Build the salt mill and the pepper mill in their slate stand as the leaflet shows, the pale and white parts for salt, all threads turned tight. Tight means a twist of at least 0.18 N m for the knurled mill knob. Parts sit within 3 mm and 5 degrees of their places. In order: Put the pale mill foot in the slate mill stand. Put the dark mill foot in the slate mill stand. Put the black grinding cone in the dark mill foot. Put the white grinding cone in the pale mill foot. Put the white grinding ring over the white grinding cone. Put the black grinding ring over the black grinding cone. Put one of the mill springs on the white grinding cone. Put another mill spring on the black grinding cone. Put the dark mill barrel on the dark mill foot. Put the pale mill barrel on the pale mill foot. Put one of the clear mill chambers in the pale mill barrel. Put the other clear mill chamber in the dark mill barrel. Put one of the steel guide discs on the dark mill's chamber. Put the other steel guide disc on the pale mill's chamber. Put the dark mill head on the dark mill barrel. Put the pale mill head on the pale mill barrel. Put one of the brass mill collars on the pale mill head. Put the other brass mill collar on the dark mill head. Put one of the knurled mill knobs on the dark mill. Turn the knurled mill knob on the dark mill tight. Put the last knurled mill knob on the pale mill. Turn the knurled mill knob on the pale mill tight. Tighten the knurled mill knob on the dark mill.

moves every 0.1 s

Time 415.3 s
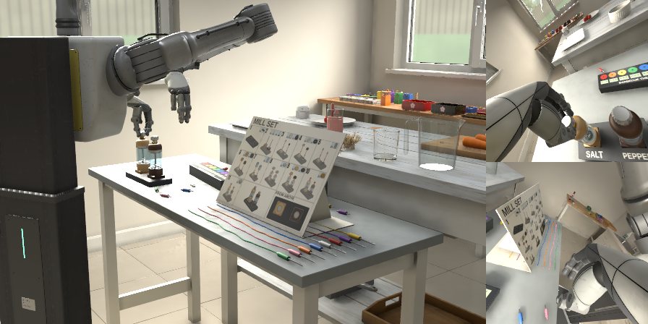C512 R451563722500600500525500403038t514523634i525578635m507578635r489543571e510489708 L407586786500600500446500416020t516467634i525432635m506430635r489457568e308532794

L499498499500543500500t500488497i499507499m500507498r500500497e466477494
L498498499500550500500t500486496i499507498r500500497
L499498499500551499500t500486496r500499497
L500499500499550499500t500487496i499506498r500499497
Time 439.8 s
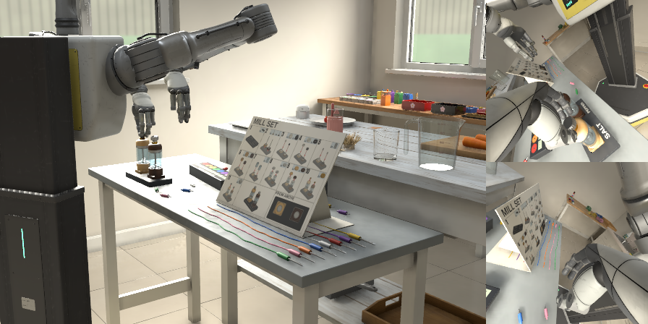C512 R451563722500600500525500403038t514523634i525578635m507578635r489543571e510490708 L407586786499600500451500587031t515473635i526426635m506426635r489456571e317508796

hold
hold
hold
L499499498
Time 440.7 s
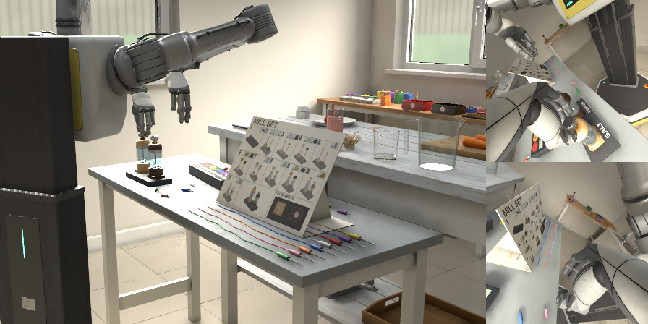C512 R451563722500600500525500403038t514523634i525578635m507578635r489543571e510490708 L407586786500600500451500587031t515473635i526426635m506426635r489456571e316508796

Lt501493500i500504500m501505500
Lm500505500
Lt500500499i500504500m500505500
Li500504500m500500499
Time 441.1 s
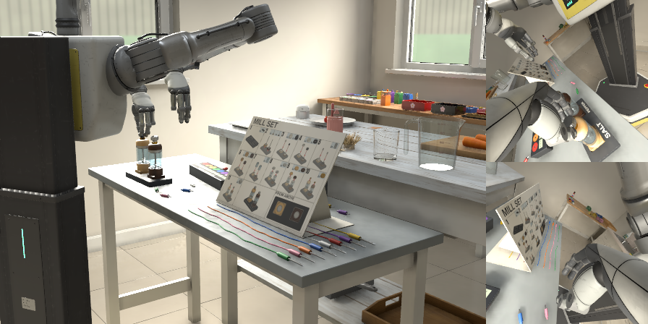C512 R451563722500600500525500403038t514523634i525578635m507578635r489543571e510490708 L406586786500600500451500587023t515470635i526430635m507430636r489456572e316508796

Li500505500
Lt500499500i500502500
Lt501486497i499505498m499508498r500500498
Lt502476493i498509496m499512496r500500497
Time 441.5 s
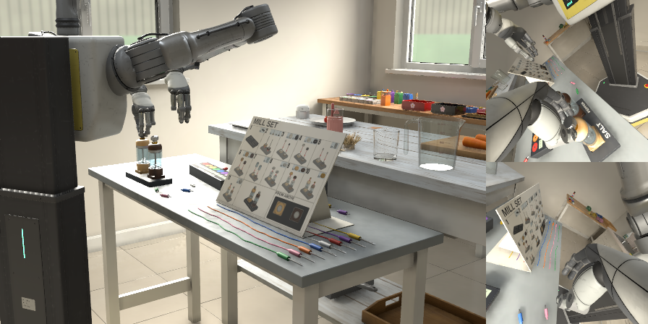C512 R451563722500600500525500403038t514523634i525578635m507578635r489543571e510490708 L406586786500600500451500587024t515471634i526432636m507430635r489456572e316508796

Lt502479494i498509497m499510497r500500497
Lt502477492i498510497m500511496r500500497
L500501499t502474490i498512496m500513495r500500497
L500503499500502500500t502474491r500500497
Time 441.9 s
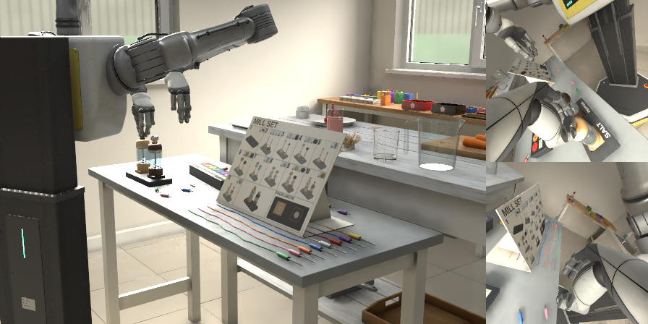C512 R451563722500600500525500403038t514523634i525578635m507578635r489543571e510490708 L406586786500600500451500587019t516468634i526433635m507432635r489456566e316508796

L499503499500511500500t502473490i497513495m499514494r500500497
L499503499500522500500t503469487i497515494m499515493r500499497
L500503499500528500500t503465485i497517494m499517492r500499497
L500503499500527501500t504464484i497518493m500518492r500499497e528508502
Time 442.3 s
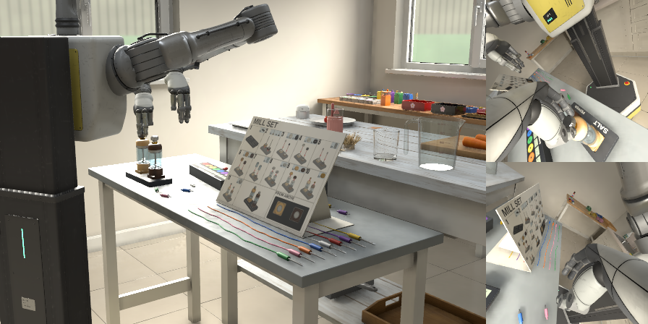C512 R451563722500600500525500403038t514523634i525578635m507578635r489543571e510490708 L406586786501600500479500598018t516467633i526433635m505432634r489455562e321512797

L500502498500517501500t503465484r500499498
L500502498500507500500t503465485
Lt503465485r500498499
Lt503465485
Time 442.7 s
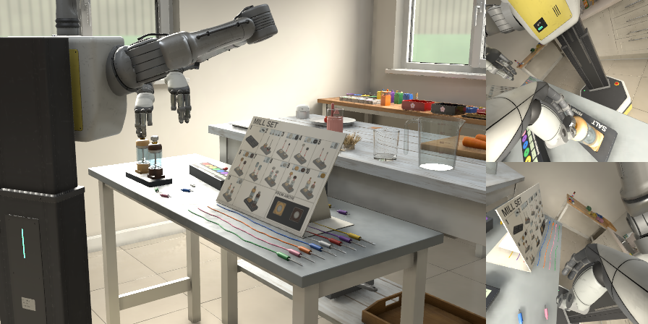C512 R451563722500600500525500403038t514523634i525578635m507578635r489543571e510490708 L406586786501600500489500599018t516467634i525433635m506432634r489454560e325512797

L500502499500501501500t503465485
Lt503465485
L500502498t503465485
Lt501473489i498514495m500514494
Lt500490498i499505499m500505499
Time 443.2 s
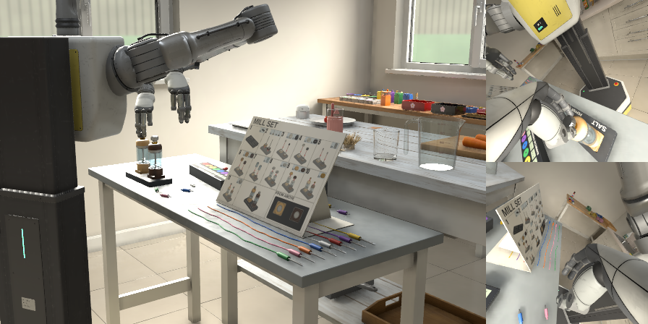C512 R451563722500600500525500403038t514523634i525578635m507578635r489543571e510490708 L406586786500600500489500599019t516467634i525433635m506432634r489453560e326512797

Lt500501500i500499500m499500500
Lm500499500
Li500499500
L499501499t500499500i500499500m500499500
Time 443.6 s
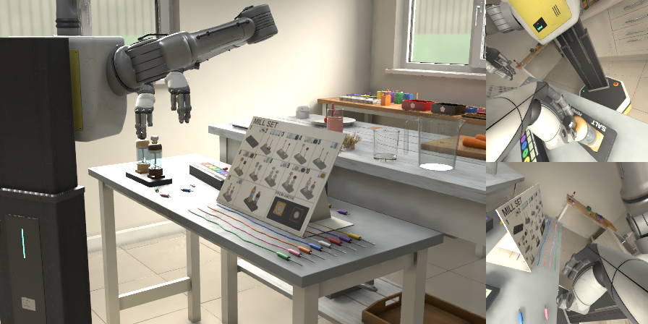C512 R451563722500600500525500403038t514523634i525578635m507578635r489543571e510490708 L407587786500600500490500599023t515470634i526431635m506431635r489453560e326512797

Lt500502500i500497500m500497500
Lt500503500i500496500m500496500
Lt500503499i500498500m500497500
Lm500499500r500500501
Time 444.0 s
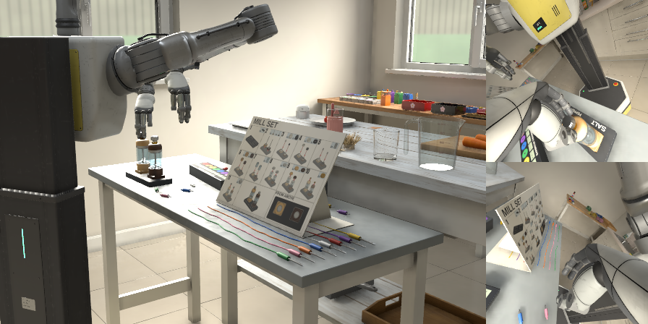C512 R451563722500600500525500403038t514523634i525578635m507578635r489543571e510490708 L406587786500600500490500599029t515473633i526428635m506427635r489453560e326512797

L500499499500496500500t500501500i500499500m500499500r500502505
L500499499500477500500t500500501r500501505e483496499
L499499499500460500500r500501506
L498496499500468499500r500501505
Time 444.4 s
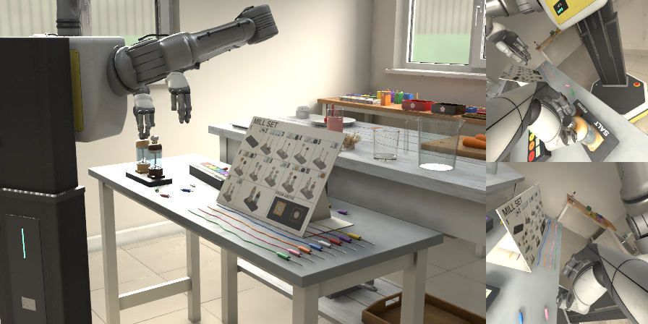C512 R451563722500600500525500403038t514523634i525578635m507578635r489543571e510490707 L406587786499600500455500589031t515473634i526427635m506426635r489455567e319510796

L498494499i500499500r500502505
hold
hold
L500499499
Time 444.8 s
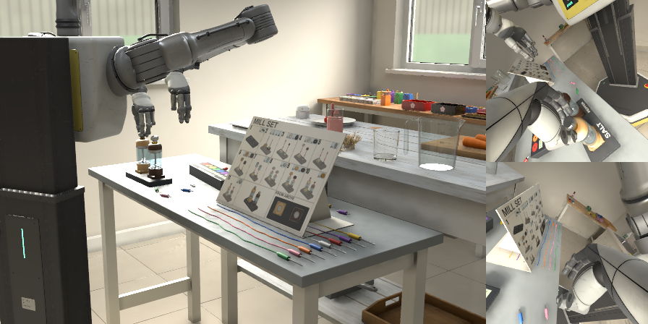C512 R451563722500600500525500403038t514523634i525578635m507578635r489543571e510490708 L406586786500600500451500587031t515473634i526426635m506426635r489456571e315509796

Lt500498500m501501500r500500501
Lt501495500i500504500m501504500
hold
Lt501496500i500504500m500504500
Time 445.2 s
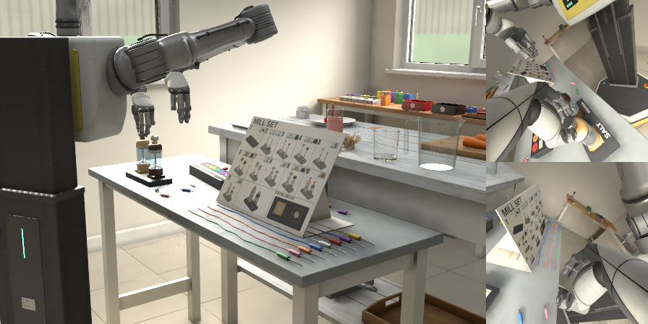C512 R451563722500600500525500403038t514523634i525578635m507578635r489543571e510490708 L406586786500600500451500587025t515470634i526429635m507429635r489456572e315509796

Lt500501500i500504500m500499500
Li500504500
Li500504500
Lt501492498i499502499m499504499r500500499
Lt502482496i499506498m499508498r500500497
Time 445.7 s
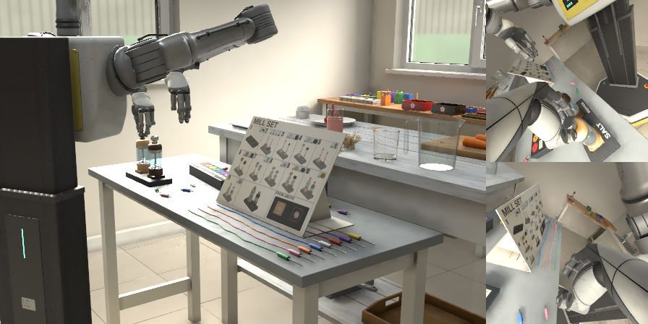C512 R451563722500600500525500403038t514523634i525578635m507578635r489543571e510490708 L406586786500600500451500587025t515471634i526433635m507428635r489456572e315509796

Lt502481494i499507497m499509497
Lt502479494i498510497m500509497r500500497
L500502499t502476492i498512496m500511496r500500497
L500504499500501500500t502475491i498513496m500512495r500500497
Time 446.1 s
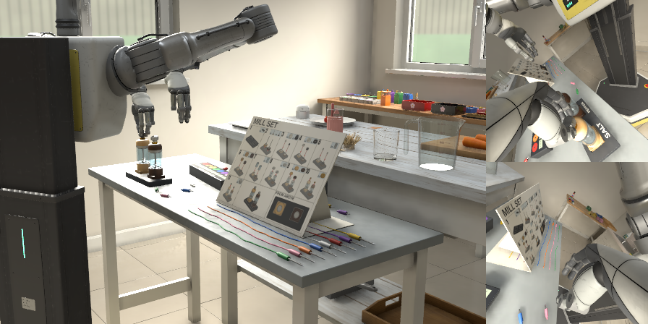C512 R451563722500600500525500403038t514523634i525578635m507578635r489543571e510490708 L406586786500600500451500587020t516467634i526432635m506431635r489456567e315509796

L500503499500511500500t502473490i498514495m500513495r500500497e513505502
L500503499500522500500t503469488i497515495m500514494r500499497
L500503498500528500500t503466486i497517494m499516493r500499497
L500503498500527501500t503464484i497518493r500499497
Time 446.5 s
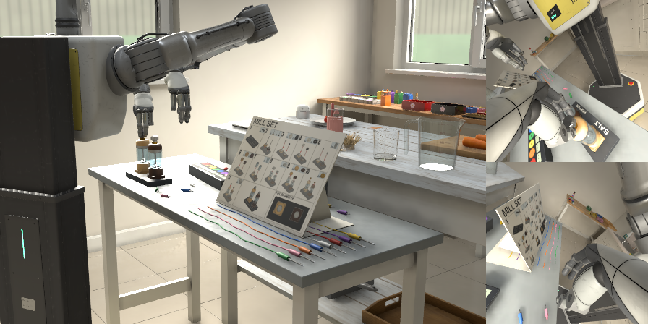C512 R451563722500600500525500403038t514523634i525578635m507578635r489543571e510490708 L406586786501600500474500597019t516467634i525433635m506432634r489455563e321512797

L499502498500518501500t503464484e520504501
Lt503465485r500499498
L499501498t503465485
Lt503465485r500499499
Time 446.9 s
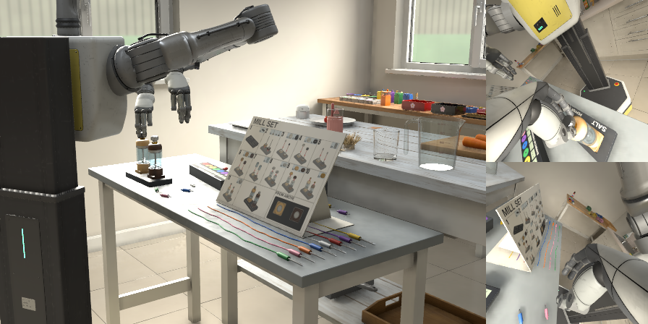C512 R451563722500600500525500403038t514523634i525578635m507578635r489543571e510490708 L406587786500600500489500599018t516467634i525433635m505433634r489455561e326512797

Lt502465484
Lt502465484
Lt501473490i498514495m501511496
Lt500491498i499505499m500504499
Lt500501500i500499500m500501500
Lm499500500
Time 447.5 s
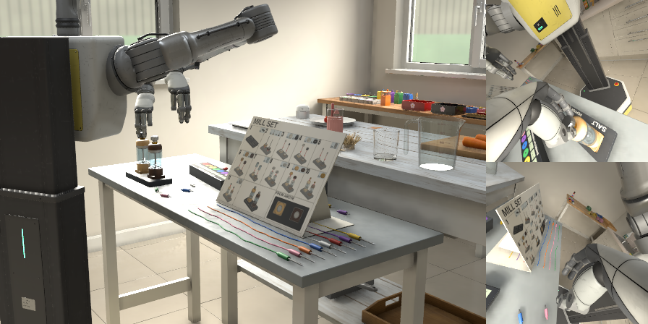C512 R451563722500600500525500403038t514523634i525578635m507578635r489543571e510490708 L406587786500600500489500599020t515468634i525432635m505432634r489454560e326512797

Lt500500499i500499500m500499500
Li500499500
Lt500502500i500497500m500497500
Lt500503500i500497500m500496500
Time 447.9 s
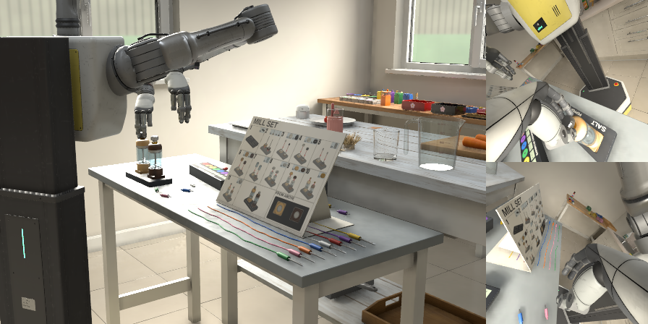C512 R451563722500600500525500403038t514523634i525578635m507578635r489543571e510490708 L406587786500600500489500599024t515470633i525430635m505430634r489454560e326512797

L500499499501498500500m500497500
L500499499501486500500t500502500i500499500m500500499
L499499499500475500500i500499500m500502500r500501501
L498497499499480499500i500498500m501500500r500502505
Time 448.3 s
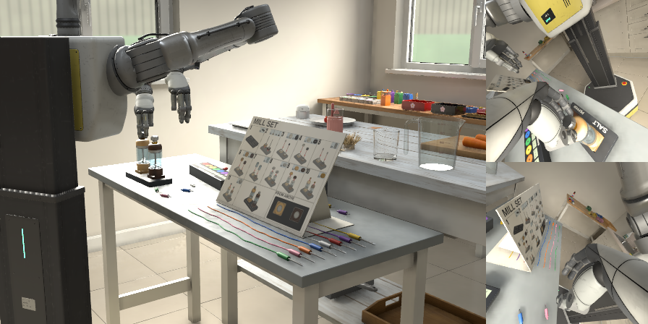C512 R451563722500600500525500403038t514523634i525578635m507578635r489543571e510490708 L407587786499600500471499596029t515473633i525428635m505428634r489454560e321511797

L498495499500492499500m502499501r500503507
Lm501498501r500502507
L500498499m501498501r500500505
L500499499t500500501m501500501r500500504
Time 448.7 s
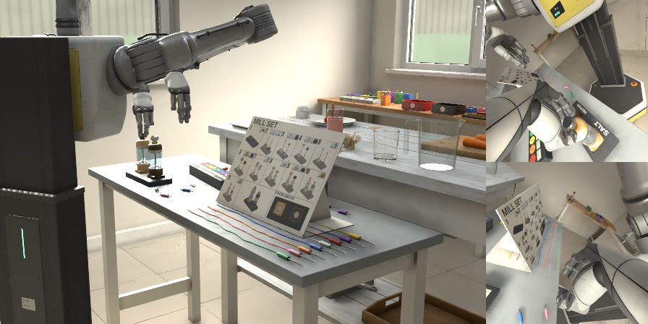C512 R451563722500600500525500403038t514523634i525578635m507578635r489543571e510490708 L406586786500600500465500594030t515473633i525426635m506427635r489457569e319511796

Lt500497501i500504501m500504501
Lt501496500i500504500
Lt501495500i500505500m500506500
Lt501495500i500506500m500506500
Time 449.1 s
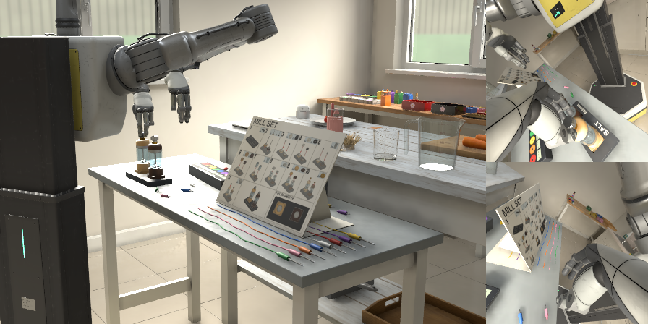C512 R451563722500600500525500403038t514523634i525578635m507578635r489543571e510490708 L406586786500600500465500594024t515470634i526431635m507430636r489457571e319511796

Lt500501500m500501499
Lt500498499i500501499m500503498
Lt502482495i499506497m500509496r500499499
Lt504469489i498512495m499515494r500500497
Lt503471490r500500497
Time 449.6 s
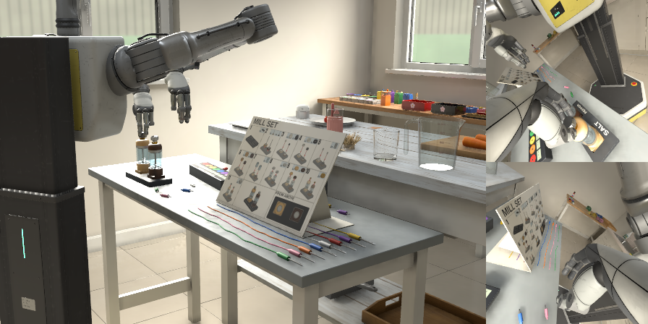C512 R451563722500600500525500403038t514523634i525578635m507578635r489543571e510490708 L406586786500600500465500594020t515468634i526433635m507432635r489456570e319511796

Lt503473490i498513496r500500497
L499501498t503473490r500500497
L500503498500502500500t502473490r500500497e507502501
L500503499500511500500t503471489i497514495m500515493r500500497e513503501
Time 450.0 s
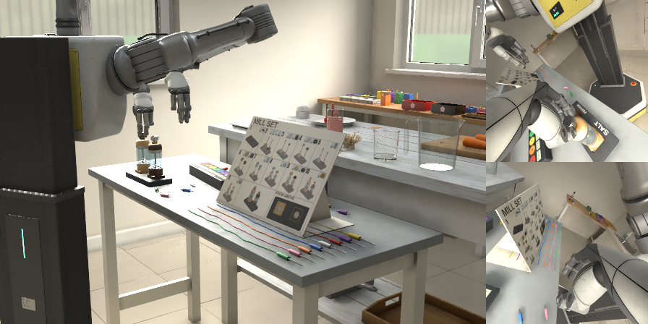C512 R451563722500600500525500403038t514523634i525578635m507578635r489543571e510490708 L406586786500600500467500595019t516468634i526433635m506433635r489457565e319511796

L499503499500522500500t503468487i497516494m500516493r500499497
L500502499500528500500t504465485i496518493m500518492r500499497
L500502498500527501500t504463484i496519493
L499501498500518501500t504464484r500499498
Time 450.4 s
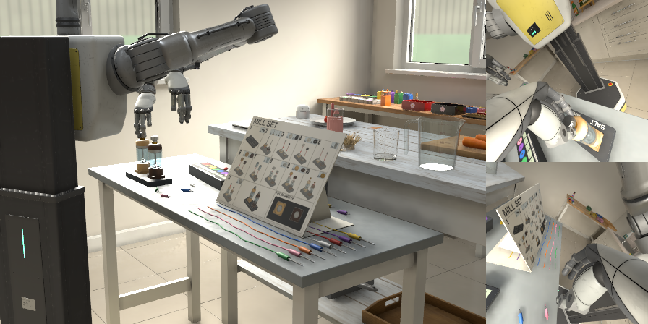C512 R451563722500600500525500403038t514523634i525578635m507578635r489543571e510490708 L406587786500600500502500600018t516467634i525433635m505434634r489456562e328513797

Lt504463484
Lt504463484r500499499
Lt503463483i498519492r500498499
L499501499t503463483
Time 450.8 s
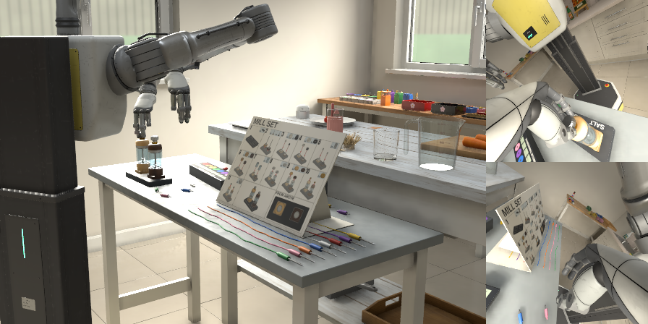C512 R451563722500600500525500403038t514523634i525578635m507578635r489543571e510490708 L406587786500600500505500600017t516467634i526434635m505434634r489453560e329513797

Lt503463484e505499500
Lt503464484m501516493
Lt503464484
Lt502472489i496514495m500512495
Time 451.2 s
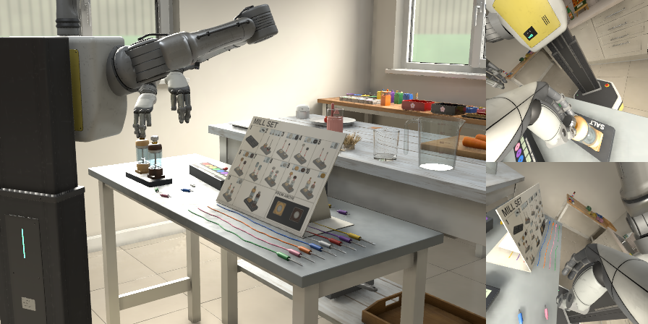C512 R451563722500600500525500403038t514523634i525578635m507578635r489543571e510490708 L406587786500600500505500600017t516467634i527434635m506434635r489453560e330513797

Lt500490497i498505498m499505498
Lt500501500i501500500m499500500
Li501500500
Li500499500m500499500
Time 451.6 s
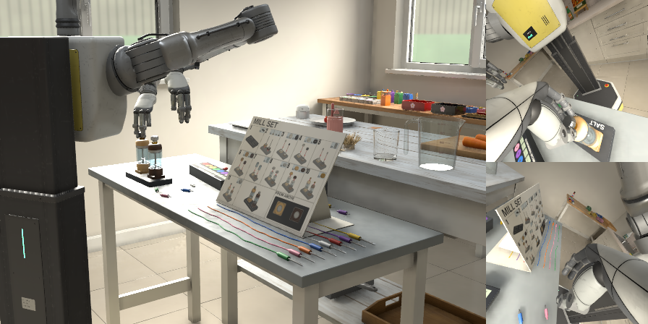C512 R451563722500600500525500403038t514523634i525578635m507578635r489543571e510490708 L406587786500600500505500600021t515470634i527433635m505433635r489453560e330513797

Lt500499500m500499500
Lt500501500i500497500m500497500
Lt499504500i500495500m501494500r500502503
Li499495500m502493500r500503507
Lt500502500m502496500r500503507
